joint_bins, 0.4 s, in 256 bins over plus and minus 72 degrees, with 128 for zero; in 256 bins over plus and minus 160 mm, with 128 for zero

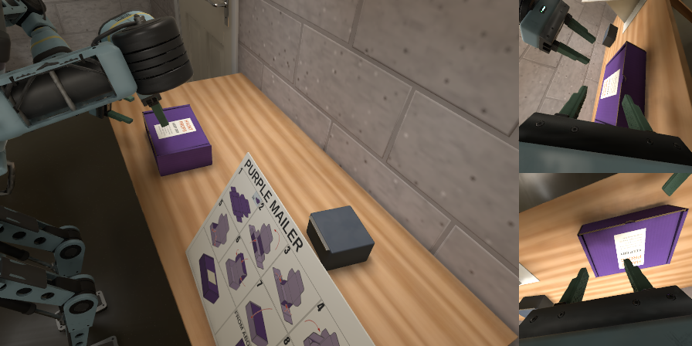R joints 130 16 -107 113 -97 76 105, 443 -28 174, 27 -3 -96, 12 99 0, 64. L joints 97 64 -125 136 116 37 -140, 387 118 125, 63 -76 -17, -24 3 -97, 64. Torso joints 428. Base. Camera 243 -814 677, 42 61 -67, 85 -52 6

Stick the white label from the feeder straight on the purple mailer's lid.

done
